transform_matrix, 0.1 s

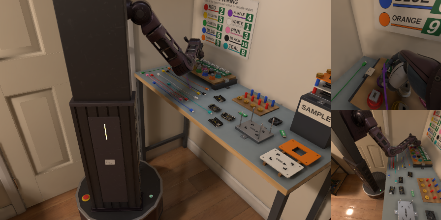R 476 -469 882, 50 30 -81, 54 -84 2, 3, tips 15 28 90, 16 49 93, 5 38 52, -8 36 47, -18 35 42. Base. Camera -1053 -221 1446, 85 -4 -53, -4 -100 1
matrix: 0.678 0.540 0.499 0.476 0.449 -0.841 0.302 -0.469 0.582 0.019 -0.813 0.882; gripper: 0.003; thumb: 0.015 0.028 0.090; index: 0.016 0.049 0.093; middle: 0.005 0.038 0.052; ring: -0.008 0.036 0.047; little: -0.018 0.035 0.042
base: 0.000 0.000 0.000

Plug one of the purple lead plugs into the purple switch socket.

matrix: 0.659 0.531 0.532 0.474 0.458 -0.845 0.276 -0.466 0.596 0.062 -0.800 0.881; gripper: 0.000; thumb: 0.016 0.037 0.085; index: 0.017 0.040 0.087; ring: -0.009 0.035 0.047
